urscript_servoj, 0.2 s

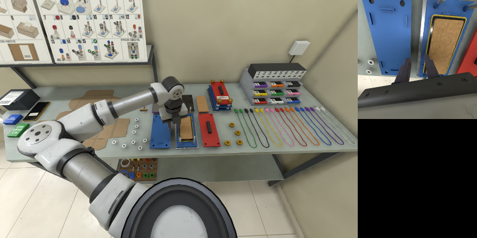R joints -67 92 88 126 87 91 101, 628 24 64, 0 0 -100, 33 -94 0, 32. Torso joints 588. Base. Head 0 50. Camera 247 0 575, 64 0 -77, 0 -100 0
servoj([-1.1623, 1.6016, 1.5310, 2.2024, 1.5251, 1.5873, 1.7656])
rq_move(181)
set_torso([0.588])
set_base([0.000, 0.000, 0.0000])
set_head([0.0026, 0.8729])

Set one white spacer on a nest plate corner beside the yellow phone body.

servoj([-1.2538, 1.6020, 1.5357, 2.2254, 1.5272, 1.5825, 1.6685])
set_head([0.0055, 0.8724])
